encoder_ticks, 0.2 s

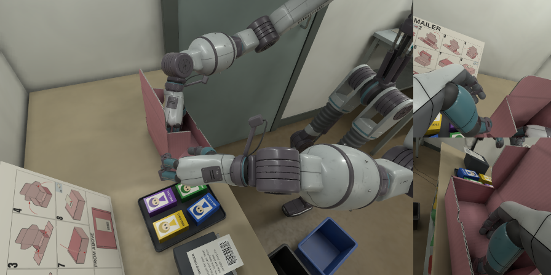R joints 53 14 -38 66 57 -65 -40, 794 -11 823, 0 1 -100, 46 89 1, 56, tips 21 20 153, 30 96 154, 5 96 154. L joints 37 24 -7 87 57 -56 33, 821 210 992, 17 -79 -59, -98 -21 -1, 44, tips 21 -26 153, 30 -90 155, 6 -90 155. Torso joints 551. Base. Camera 892 565 1474, -24 -62 -75, -96 28 7
2655,2207,1613,2794,2698,1307,1592,56,21,20,153,30,96,154,5,96,154,2467,2317,1965,3038,2699,1416,2418,44,21,-26,153,30,-90,155,6,-90,155,551,0,0,2048

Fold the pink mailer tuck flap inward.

2650,2206,1618,2789,2705,1319,1580,55,21,22,153,30,96,154,5,96,154,2472,2322,1967,3035,2707,1410,2415,45,22,-25,153,30,-91,155,6,-91,155,550,0,0,2048
